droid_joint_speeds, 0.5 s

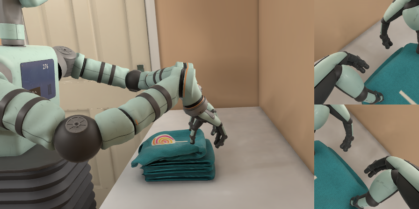R joints 65 28 -40 78 77 -94 71, 595 -50 105, -23 18 -96, 96 18 -20, 58, tips 12 4 104, 18 75 106, 3 75 106. L joints 67 33 -46 79 83 -83 67, 595 52 105, -24 -26 -94, -96 22 18, 58, tips 12 -4 105, 18 -74 105, 3 -74 106. Torso joints 237. Base. Camera 548 -752 391, -11 97 -23, 99 9 -9

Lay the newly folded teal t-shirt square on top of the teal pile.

[-0.06, 0.04, -0.01, 0.14, -0.10, 0.04, 0.03, 0.27, 0.000, 0.000, 0.000, 0.000, 0.000, 0.000, 0.000, 0.000, 0.000, -0.06, 0.03, 0.00, 0.13, -0.14, 0.06, 0.04, 0.29, 0.000, 0.000, 0.000, 0.000, 0.000, 0.000, 0.000, 0.000, 0.000, 0.000, 0.000, 0.000, 0.000]
